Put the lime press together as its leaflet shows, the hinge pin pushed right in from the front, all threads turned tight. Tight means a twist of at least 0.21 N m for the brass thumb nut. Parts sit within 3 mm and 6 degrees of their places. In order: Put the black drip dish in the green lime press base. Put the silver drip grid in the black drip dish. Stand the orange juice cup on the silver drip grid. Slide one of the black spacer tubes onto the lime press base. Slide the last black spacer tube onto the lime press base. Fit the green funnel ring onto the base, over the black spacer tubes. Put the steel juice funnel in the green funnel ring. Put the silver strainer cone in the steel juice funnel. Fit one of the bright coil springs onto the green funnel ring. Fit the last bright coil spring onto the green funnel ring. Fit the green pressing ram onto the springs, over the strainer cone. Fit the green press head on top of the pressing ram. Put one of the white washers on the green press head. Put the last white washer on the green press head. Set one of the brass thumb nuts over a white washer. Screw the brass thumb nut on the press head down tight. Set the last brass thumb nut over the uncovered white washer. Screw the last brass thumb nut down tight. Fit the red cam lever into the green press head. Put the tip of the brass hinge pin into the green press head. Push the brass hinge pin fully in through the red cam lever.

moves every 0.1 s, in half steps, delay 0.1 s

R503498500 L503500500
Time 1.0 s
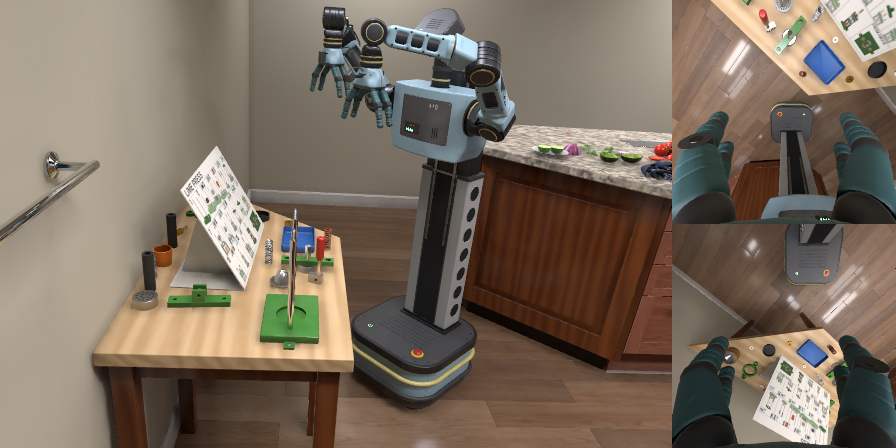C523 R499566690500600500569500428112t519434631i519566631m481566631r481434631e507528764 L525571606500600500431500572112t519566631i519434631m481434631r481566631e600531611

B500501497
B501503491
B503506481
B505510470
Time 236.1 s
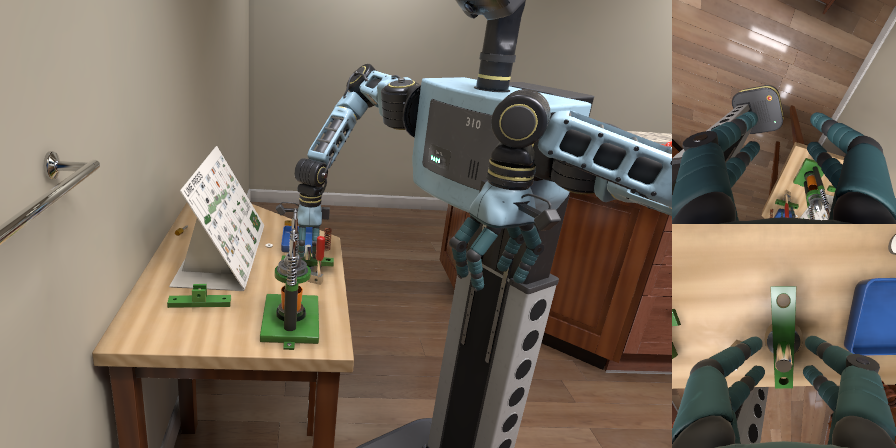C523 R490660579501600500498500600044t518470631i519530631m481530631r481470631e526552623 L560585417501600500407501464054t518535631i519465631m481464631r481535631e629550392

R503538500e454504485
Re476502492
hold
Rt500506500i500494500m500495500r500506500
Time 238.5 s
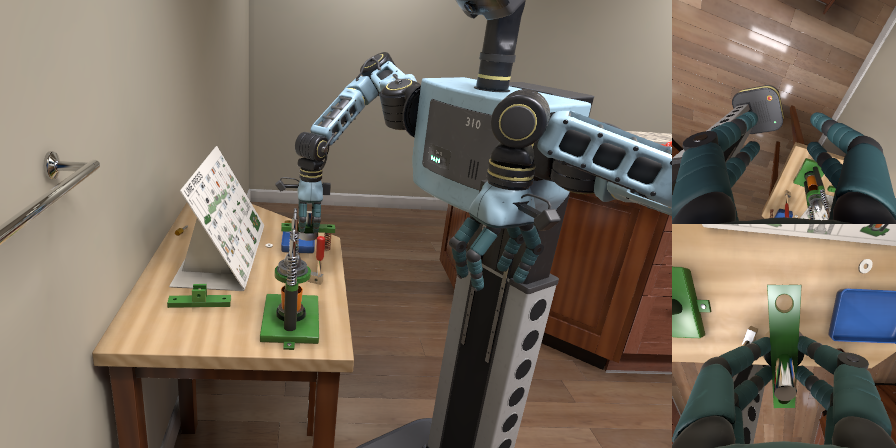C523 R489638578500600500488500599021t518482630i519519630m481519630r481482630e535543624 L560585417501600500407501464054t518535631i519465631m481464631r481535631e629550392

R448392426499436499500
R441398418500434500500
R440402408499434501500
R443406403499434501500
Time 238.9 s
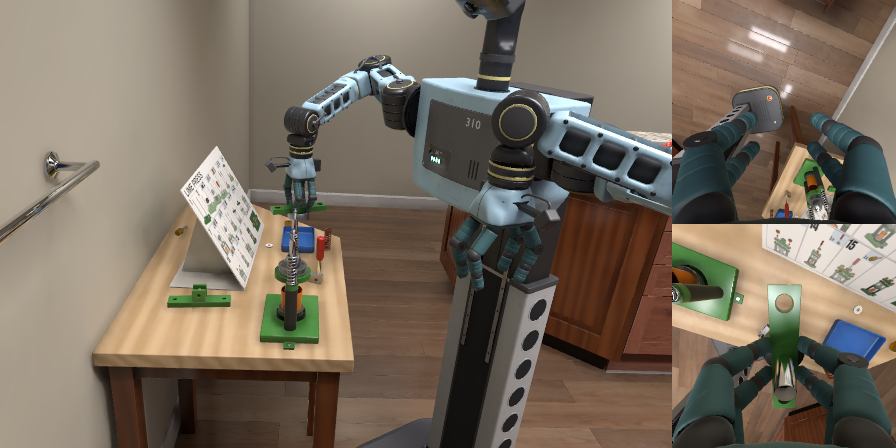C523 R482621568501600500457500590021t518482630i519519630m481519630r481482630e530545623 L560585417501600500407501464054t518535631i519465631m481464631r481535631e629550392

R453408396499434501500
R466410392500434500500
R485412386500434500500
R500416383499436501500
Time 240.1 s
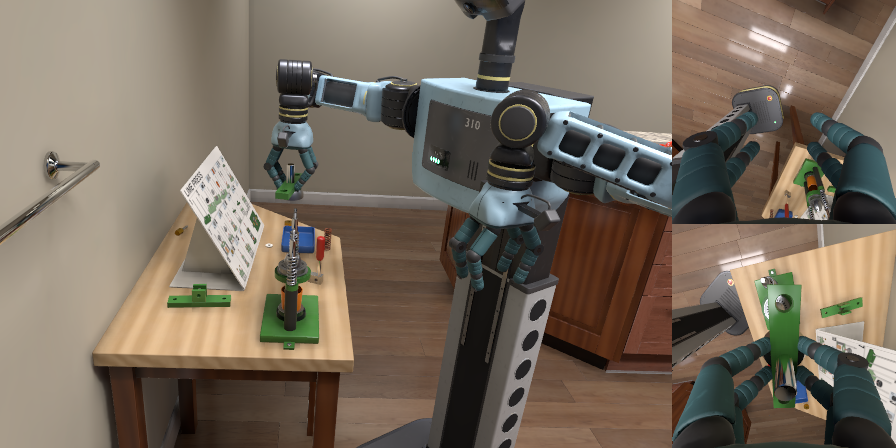C523 R481591518500600501401500513021t518482630i519519630m481519630r481482630e484551593 L560585416501600500407501464054t518535631i519465631m481464631r481535631e629550392

R514560476497474500500
R509560489
R506544497
R504524502500498500500
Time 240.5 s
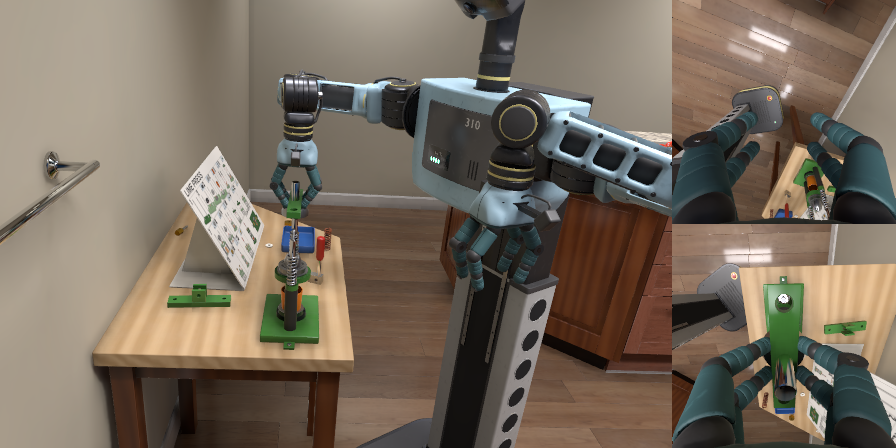C523 R484599513500600500400500497021t518482630i519519630m481519630r481482630e481554588 L560585416501600500407501464054t518535631i519465631m481464631r481535631e630550392

hold
hold
hold
hold
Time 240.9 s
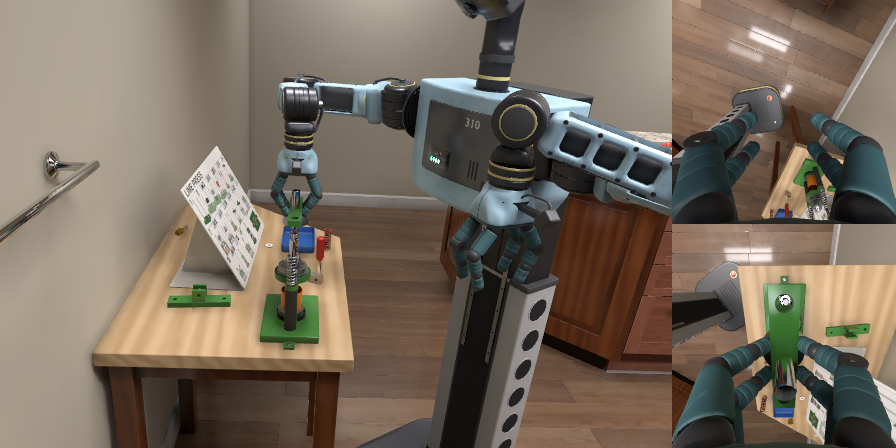C523 R484602513500600500400500496021t518482630i519519630m481519630r481482630e481555589 L560585417501600500407501464054t518535631i519465631m481464631r481535631e630550392

hold
hold
R501496501
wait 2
R501498501
R500500503500500503500t501525488i500459473m500461475
R498504504501500504500
R498506504
R500510503
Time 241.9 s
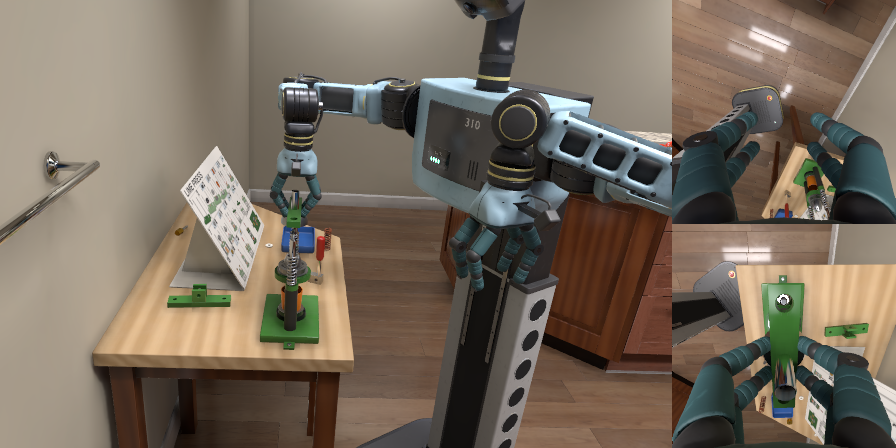C523 R484603513499600500400499496021t519482630i519519630m481519630r481482630e481556589 L560585417501600500407501464054t518535631i519465631m481464631r481535631e630550392

R501510501
R501512501
R501512501
R501512501
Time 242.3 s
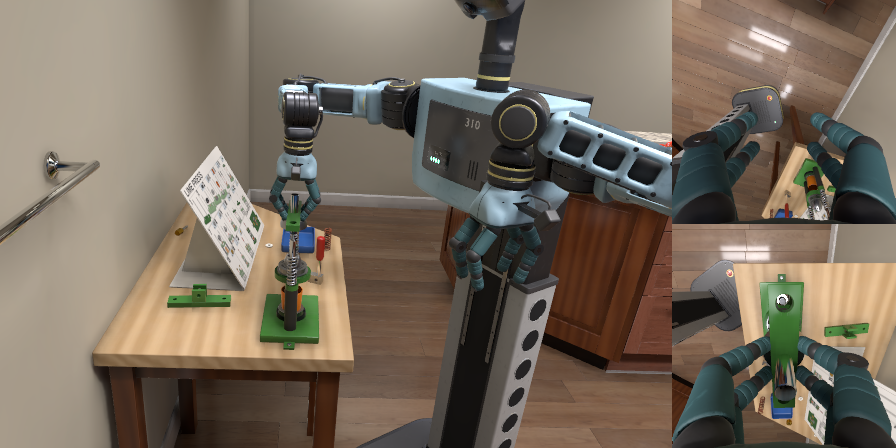C523 R484605513498600501400498496021t519482630i519519630m481519630r481481630e481556589 L560585417501600500407501464054t518535631i519465631m481464631r481535631e630550392

R501512501
R503512500
R504512502
R504512502
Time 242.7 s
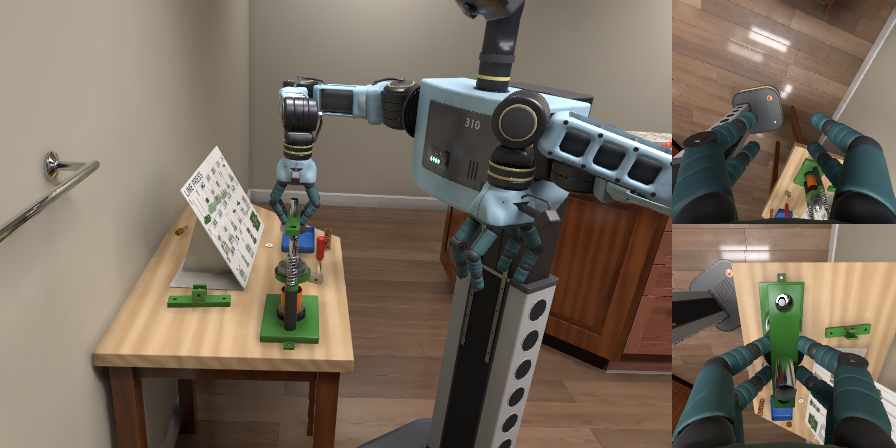C523 R483608513498600501400498496021t519482630i519519630m481519630r481481630e482557589 L560585417501600500407501464054t518535631i519465631m481464631r481535631e630550392

R503512503
R501512501499500501500
R501512501
R503512500
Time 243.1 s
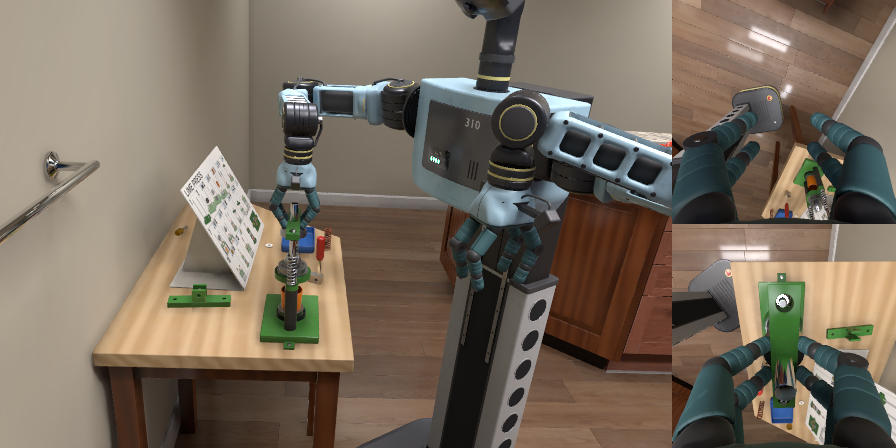C523 R484610513498600501400498496021t519482630i519519630m481519630r481481630e482558589 L560585417501600500407501464054t518535631i519465631m481464631r481535631e630550392

R503512500
R503508500
R501506501
hold
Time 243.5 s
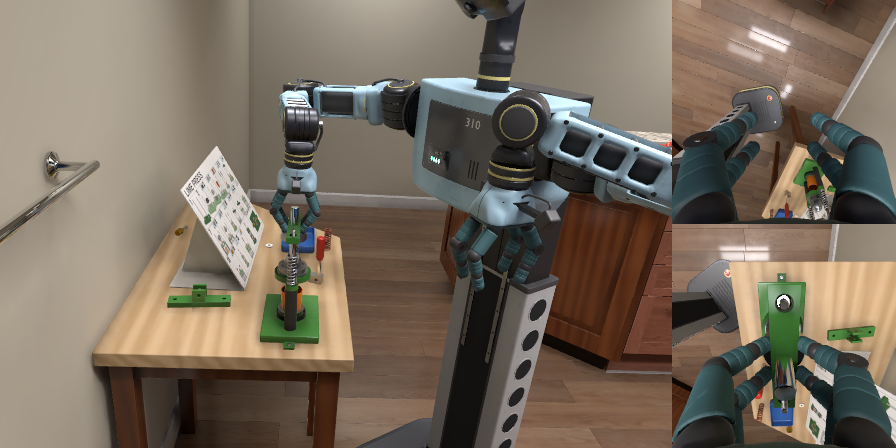C523 R484612513498600500400498496021t519482630i519519630m481519630r481481630e482559589 L560585417501600500407501464054t518535631i519465631m481464631r481535631e630550392

hold
hold
R503516503501500501500
R503534503
R503540503
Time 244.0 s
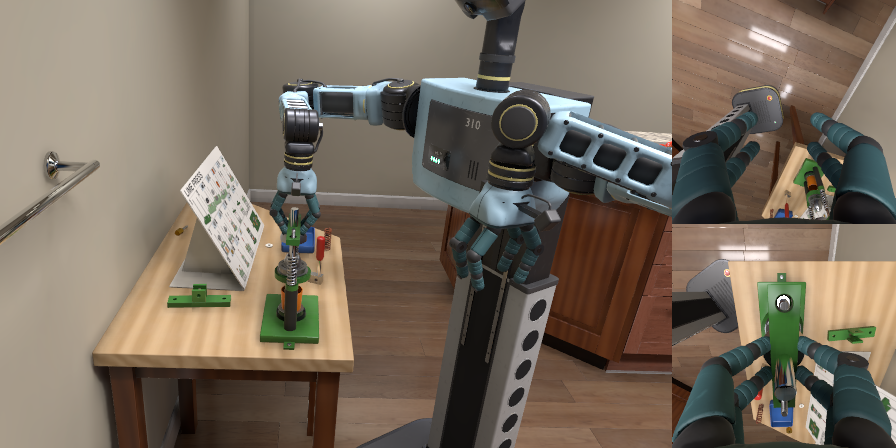C523 R484614513497600500400497496021t519482630i519519630m481519630r481481630e482559589 L560585416501600500407501464054t518535631i519465631m481464631r481535631e630550392

R503536503t499519492i500467482m500469483r500531483
R501520501500500500500t500507498i500488496m500488496r500511496
Rt500499500i500501500m500501500r500499500
Rt501497500i500503500m500503500r500497500
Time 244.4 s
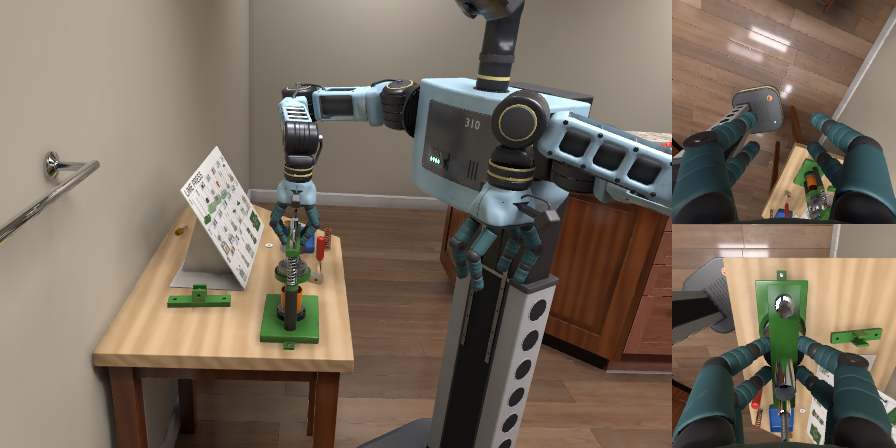C523 R484619513497600501400497496023t519481630i519520631m481520630r481480630e482561589 L560585416501600500407501464054t518535631i519465631m481464631r481535631e630550392

Rt500496500i500504500m500504500r500496500
Rt500497500
Ri500503500m500502500r500497500
Rt500498500i500503500m500502500r500497500
Rt500497500m500503500
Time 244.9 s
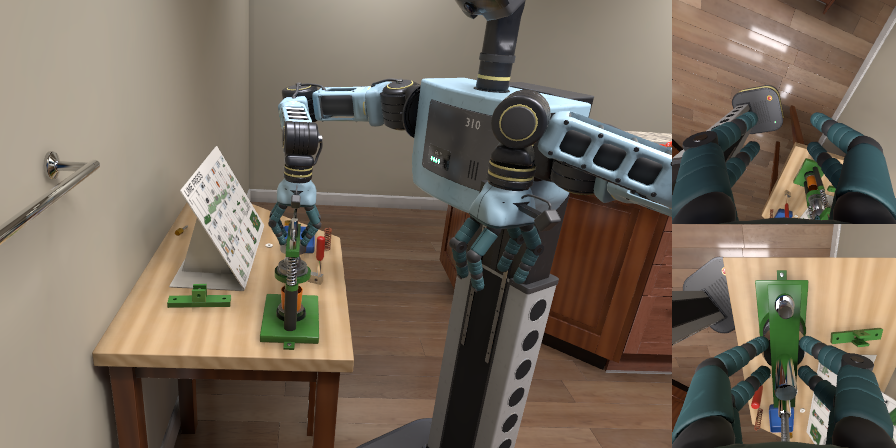C523 R484619513497600501400498496032t519477630i519525631m481524630r481476630e482561589 L560585416501600500407501464054t518535631i519465631m481464631r481535631e630550392

Rt500497501r500498501
Ri500501500m500502501
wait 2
R501482501
R501462501
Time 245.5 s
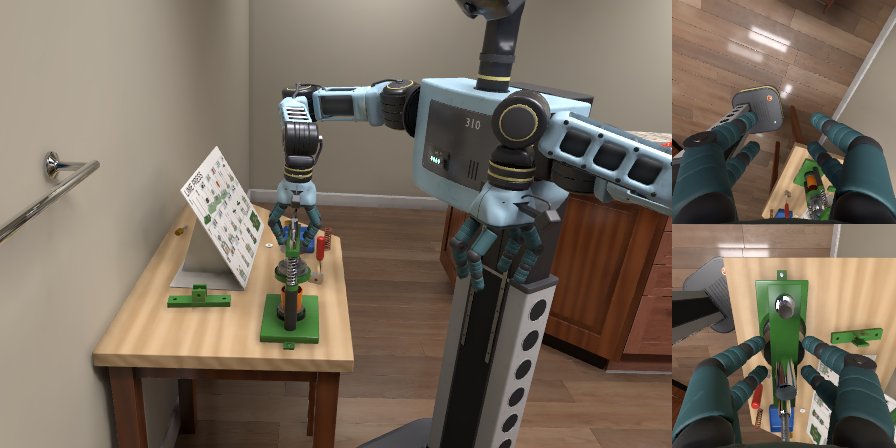C523 R484619513497600501400498496037t519473631i519527631m481527631r481473631e482561589 L560585416501600500407501464054t518535631i519465631m481464631r481535631e630550392

R501428501
R500404503t500494500i500506500m500506500r500494500
R496396504500510497500e495462494
R488404505502520496500
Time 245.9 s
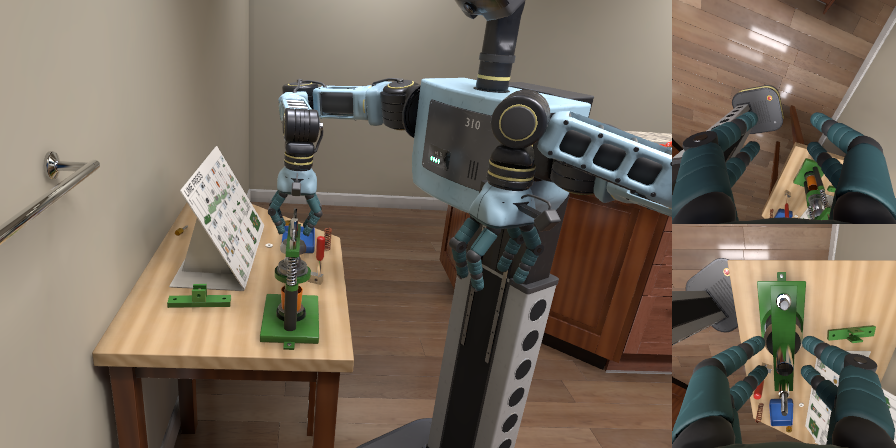C523 R484611513497600501400497496040t519472631i519528631m481528631r481472631e482558589 L560585417501600500407501464054t518535631i519465631m481464631r481535631e630550392

R468422510500534494500r500497500
R447442513500546497500
R418464521499558499500
R397484527500570500500
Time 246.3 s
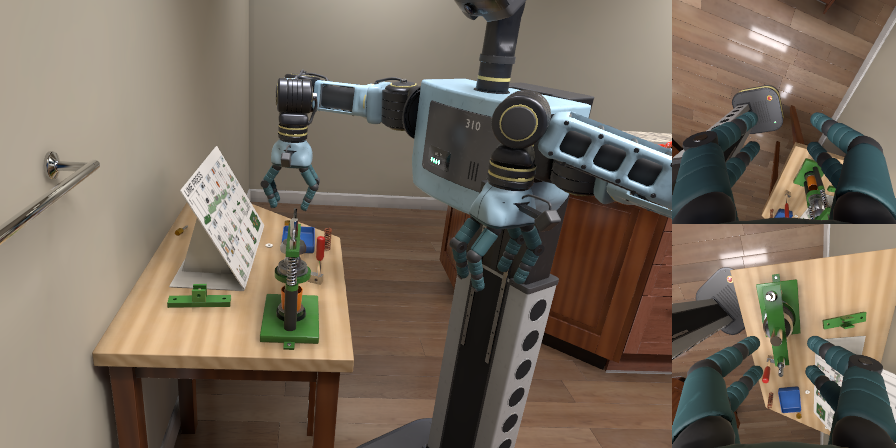C523 R480598514500600501401499510049t519467631i519532631m481533631r481467631e482554589 L560585416501600500407501464054t518535631i519465631m481464631r481535631e629550392

R381502531500578500500
R374514532500582500500
R373524533500584503500
R371532534500584503500
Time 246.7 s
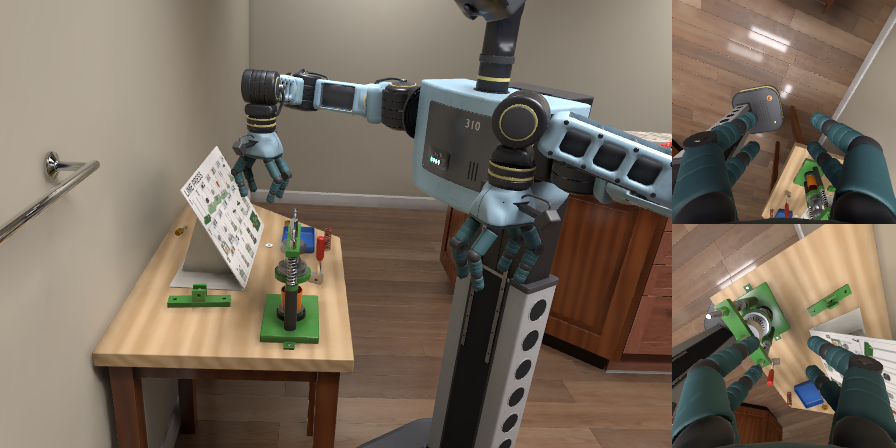C523 R463596518501600501412501548049t519467631i519532631m481533631r481467631e482554590 L560585417501600500407501464054t518535631i519465631m481464631r481535631e629550392

R373540533500584503500
R376546533500584503500
R386556529501580504500
R400566527501578504500
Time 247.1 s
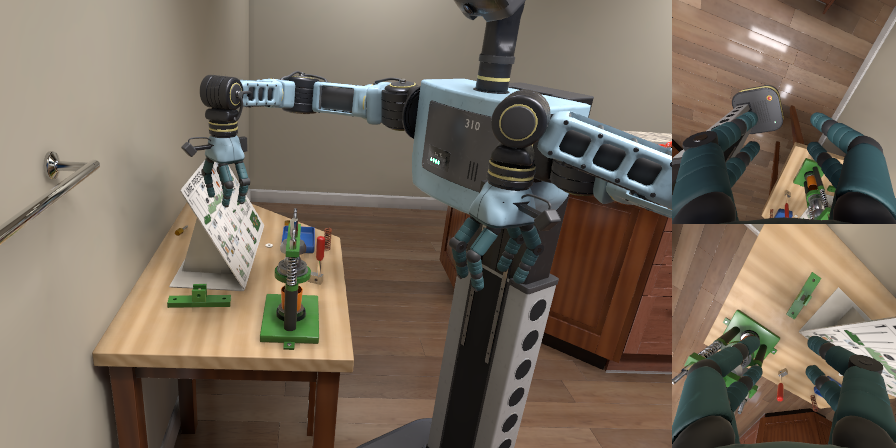C523 R443602523502600500442501581049t519467631i519532631m481533631r481467631e481555588 L560585417501600500407501464054t518535631i519465631m481464631r481535631e629550392

R424580521501570504500
R447594516501560504500e492524477
R470610509501542504500e498524486
R486624505e499534484
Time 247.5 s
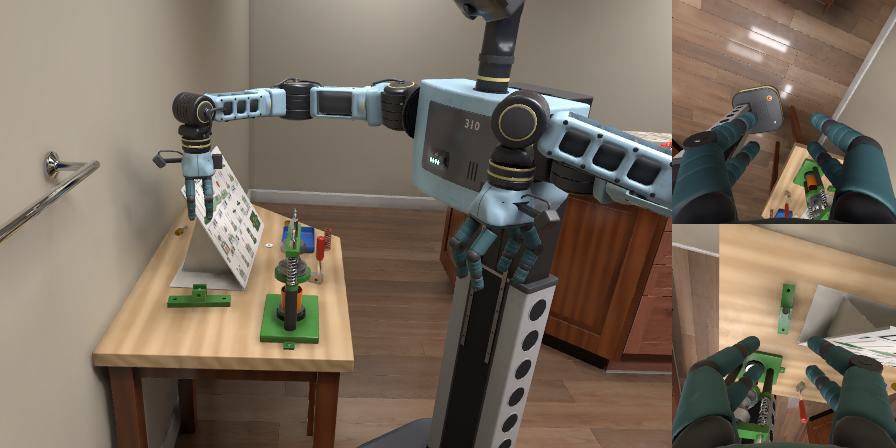C523 R429613526502600500477500597049t519467631i519532631m481533631r481467631e479559584 L560585417501600500407501464054t518535631i519465631m481464631r481535631e630550392

R497634503e501542483
R501638501e501544480
R503634500
R504628502
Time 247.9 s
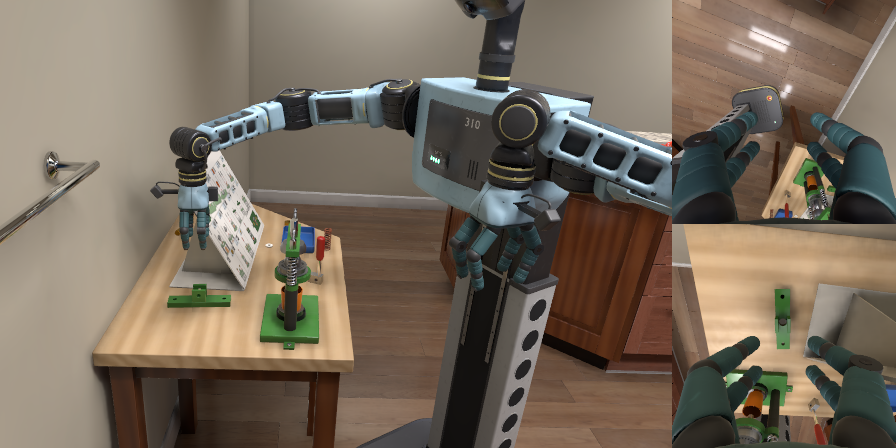C523 R427632527501600501488500599049t519467631i519532631m481533631r481467631e479564581 L560585417501600500407501464054t518535631i519465631m481464631r481535631e630550392

R504610502
R504590502
R503564500
R503542500
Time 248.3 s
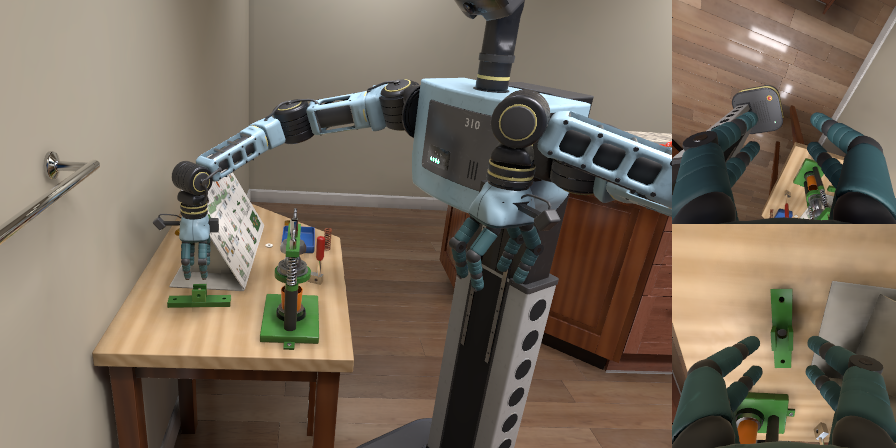C523 R427651527501600501488500599049t519467631i519532631m481533631r481467631e479570577 L560585417501600500407501464054t518535631i519465631m481464631r481535631e630550392

R503524500
hold
R503504500499500501500
hold
